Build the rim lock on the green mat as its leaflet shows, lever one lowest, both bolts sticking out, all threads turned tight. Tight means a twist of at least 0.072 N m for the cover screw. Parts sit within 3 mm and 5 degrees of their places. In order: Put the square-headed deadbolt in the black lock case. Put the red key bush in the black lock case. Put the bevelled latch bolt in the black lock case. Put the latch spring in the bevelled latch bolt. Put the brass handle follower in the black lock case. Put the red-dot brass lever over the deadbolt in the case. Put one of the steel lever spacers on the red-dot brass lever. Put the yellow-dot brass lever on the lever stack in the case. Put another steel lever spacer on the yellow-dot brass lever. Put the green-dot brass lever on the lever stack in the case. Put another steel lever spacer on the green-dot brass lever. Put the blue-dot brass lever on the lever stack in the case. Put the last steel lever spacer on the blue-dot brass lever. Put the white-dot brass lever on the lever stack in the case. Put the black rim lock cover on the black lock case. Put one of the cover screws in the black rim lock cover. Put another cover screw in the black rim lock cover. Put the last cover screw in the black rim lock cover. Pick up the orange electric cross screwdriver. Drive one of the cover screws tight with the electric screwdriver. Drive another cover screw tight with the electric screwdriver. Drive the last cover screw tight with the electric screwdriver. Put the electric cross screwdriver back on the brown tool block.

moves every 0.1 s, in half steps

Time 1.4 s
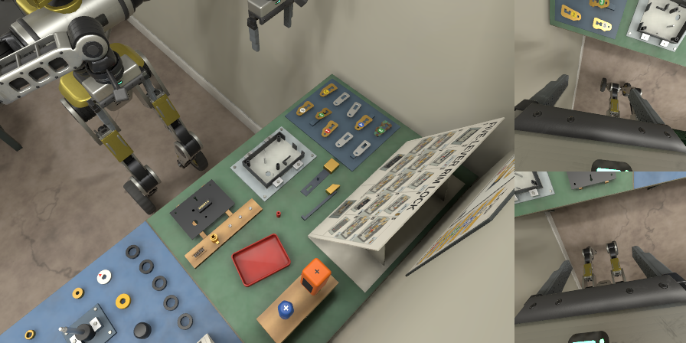C562 R420669378500600500428500430110e355626351 L505671438500600500428500430110e474619503

hold
B503500495
B511500483
B522499467
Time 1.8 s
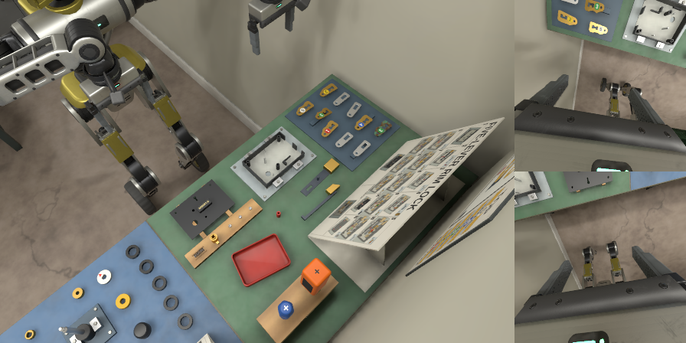C562 R420669375500600500426500433110e354626350 L506670432500600500426500433110e476619500

L501502494 B532499453
R499502494 B540498441
L500500496 B545497433
B546497430
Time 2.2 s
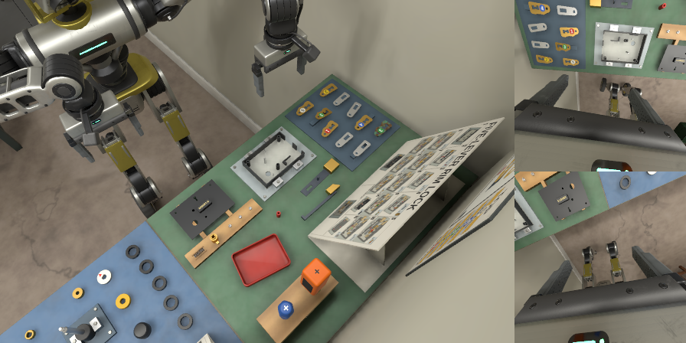C562 R414669351500600500415500447110e345626340 L510671392500600500415500447110e491619467

B545497432
R500500502 B541498438
B535498448
B526499460
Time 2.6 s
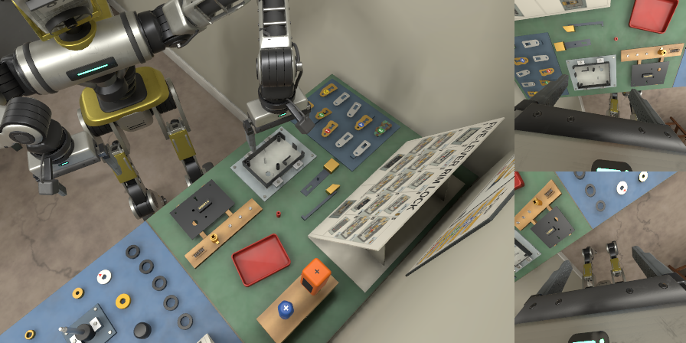C562 R404669331500600500407500463110e334626332 L506671354500600500407500463110e501619429

B515499476
R502498504
L501498506
hold
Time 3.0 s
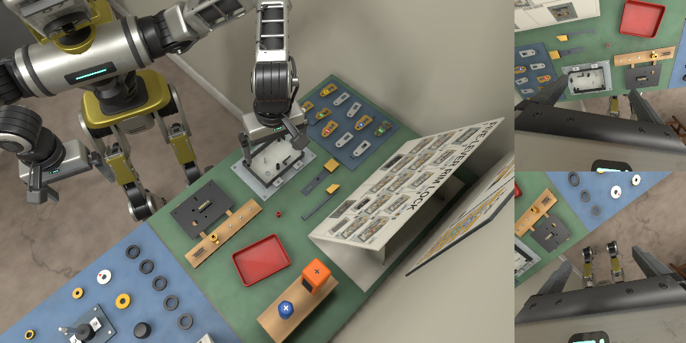C562 R403669329500600500406500465110e331626330 L504670349500600500406500466110e502619421

hold
hold
L500500500
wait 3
L502500502
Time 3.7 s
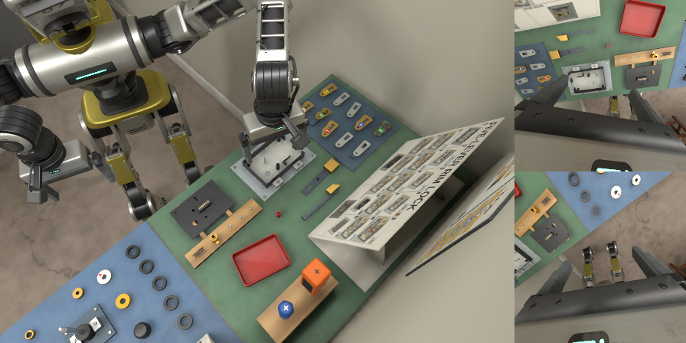C562 R403669329500600500406500465110e332626330 L505671349500600500406500466110e503619421

L507498507500498500500
L517496512498494500500
L524494519498490500500
L527494525498490500500e505498529
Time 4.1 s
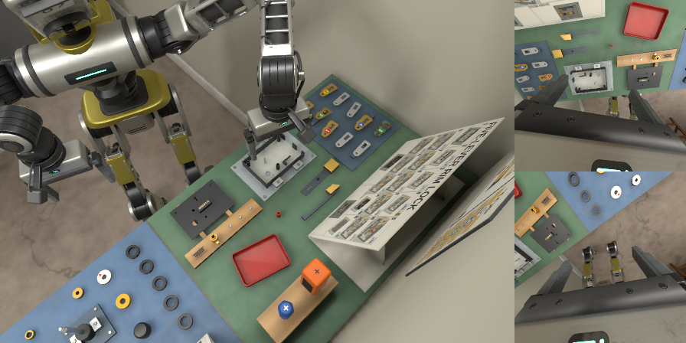C562 R403669329500600500406500465110e332626330 L508670351500600499408500462110e504620424

L533496530496488500500e504498535
L536496536496486502500e507504541
L540498541496484504500e509510545
L541502545496482504500e510512549
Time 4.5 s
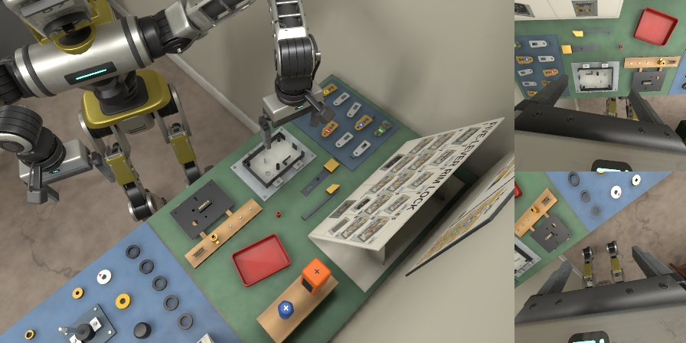C562 R403669329500600500406500465110e332626330 L515669359499600496412497453110e505621433

L541508549494480503500e510518553
L538512553493480507500e510522557
L534518552495480509500e512532554
L529526550495482511500e512538554
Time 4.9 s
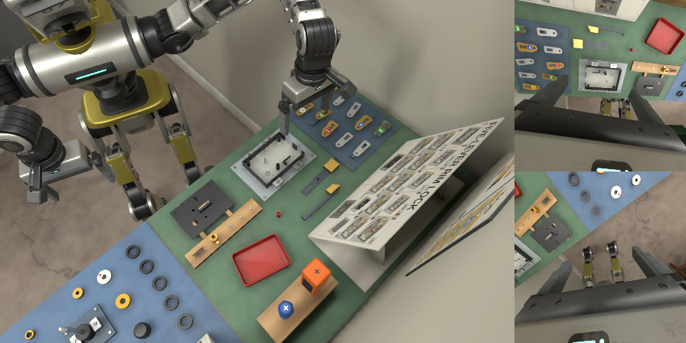C562 R403669329500600500406500465110e331626330 L523671370495599490420490440110e507626445

L521536547492484513500e510544551
L512542540492486517500e511550548
L501548530494488519500e512558538
L490554521494492519500e511562531
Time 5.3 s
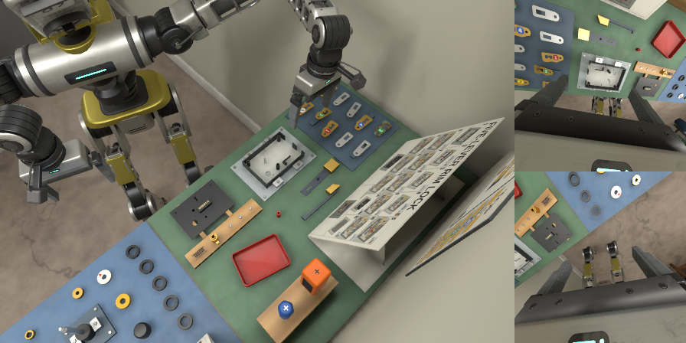C562 R403669329500600500406500465110e331626330 L526680379484597483429477433110e510637455

L479556510494494519500e509566523
L468556496494498521500e511572509
L457558485496504522500e512576497
L446556476498508520500e510576487
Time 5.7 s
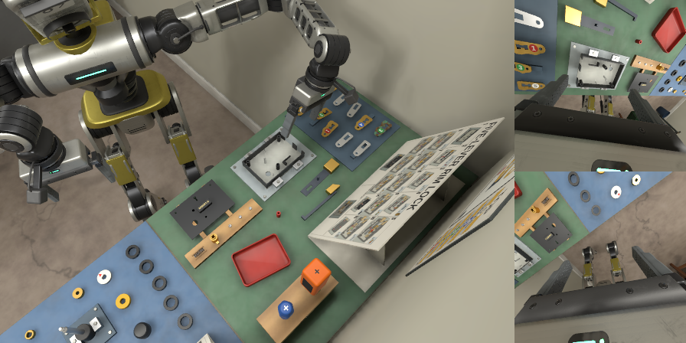C562 R403669329500600500406500465110e331626330 L519693379470593478435463434110e512653458

L435550467498512516500e511570475
L428546460498516514500e508566463
L421536451499520512500e508554449
L415526448499524508500e505550440
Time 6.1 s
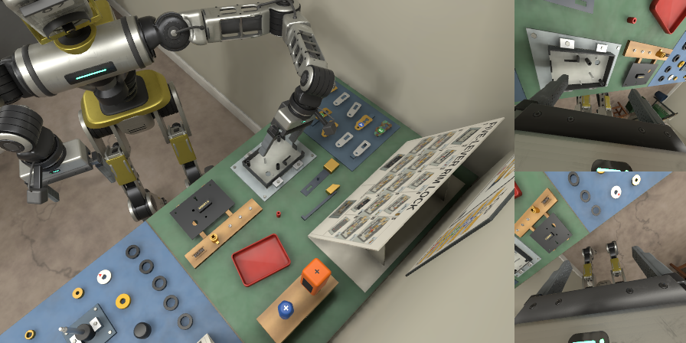C562 R403669329500600500406500466110e331626330 L504703370457589481432455442110e514667450

L411516448498526504500e503536436
L409510449498528502500e500528428
L411502452498530498500e499516423
L412498456499530492500e495506419
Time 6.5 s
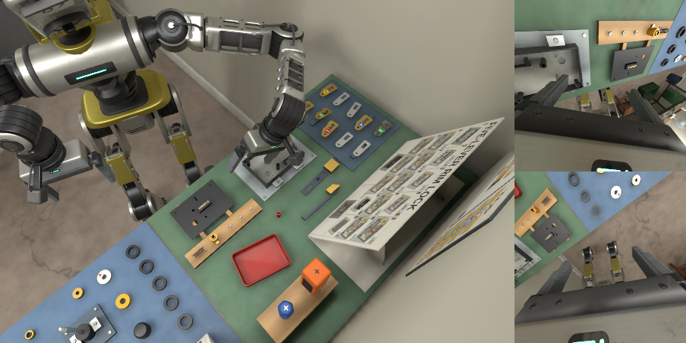C562 R403669329500600500406500465110e332626330 L485705358454588490422454458110e514674434

L418494463497530488500e493496423
L423490469498530486500e490486424
L430488474498528484500e488478428
L436486479496526481500e486472432
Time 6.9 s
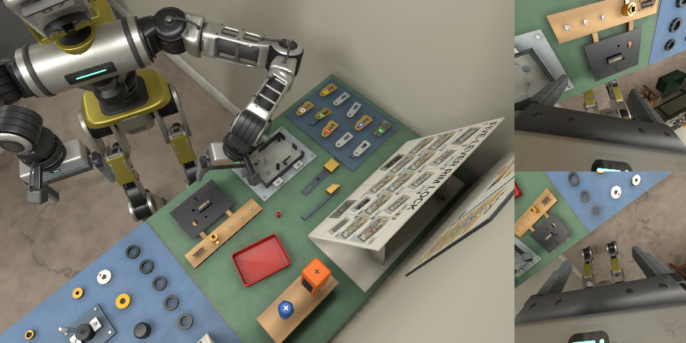C562 R403669329500600500406500465110e332626330 L468703351462593499410463477110e512671417

L444486482496524479500e483468436
L453488487496522479500e482466444
L461488490496520479500e483466454
L469490492496518479500e481462456
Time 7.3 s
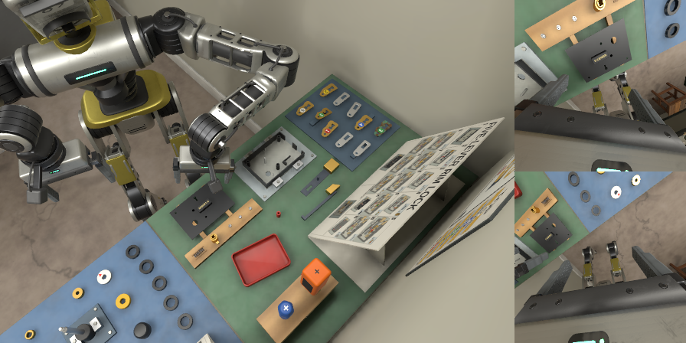C562 R403669329500600500406500465110e332625330 L457701347478598502403478494110e509664405

L475492493496516479500e484462462
L478492496496514481500e483464470
L484490496496512483500e485472474
L488494497498508486500e488476481
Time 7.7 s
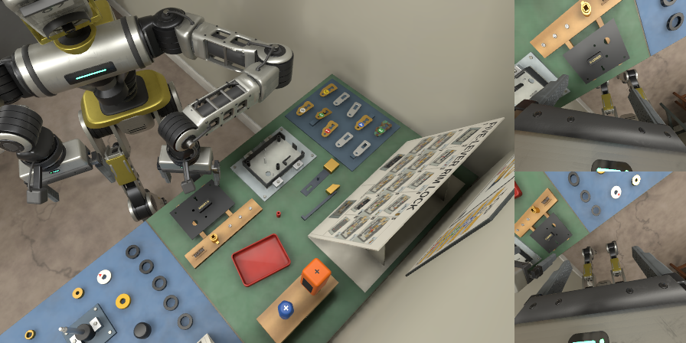C562 R403669329500600500406500465110e331625330 L453699346493600501400493505110e505656398

L492496497499506488500e490480485
L494496499499504492500e491486489
L496496500499504494500
hold
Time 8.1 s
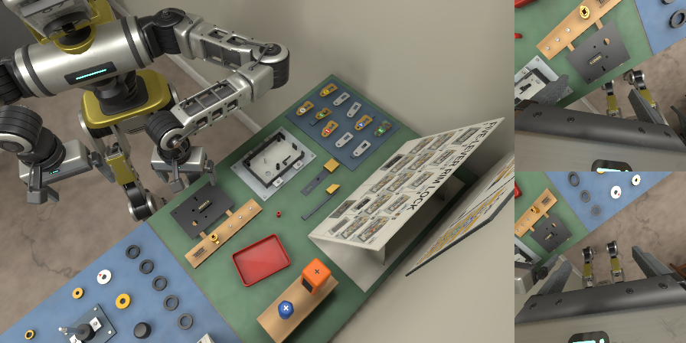C562 R403669329500600500406500465110e331626330 L451698346500600500400500509110e503653395

hold
hold
B503500502
B513500507
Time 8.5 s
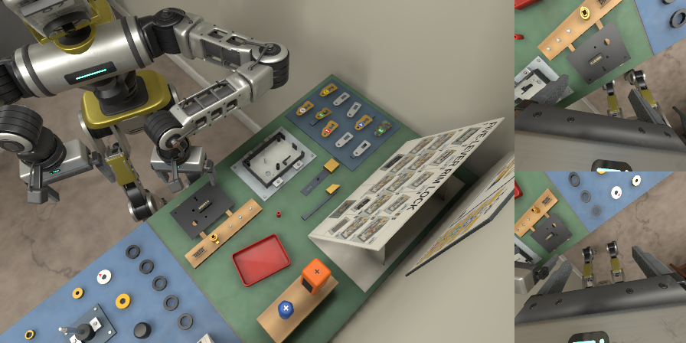C562 R403669328500600500406500465110e332626330 L452698345500600500400500509110e504653394

B528500515
B542501522
B552501528
B558502531
